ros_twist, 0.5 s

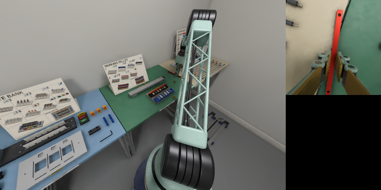R 639 -786 26, 0 0 -100, -19 98 0, 13. Camera 45 162 717, 56 -41 -71, -59 -81 0

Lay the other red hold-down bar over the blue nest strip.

twist: {linear: {x: 0.000, y: 0.000, z: 0.046}, angular: {x: 0.00, y: 0.00, z: 0.00}}
gripper: {position: 0.000}
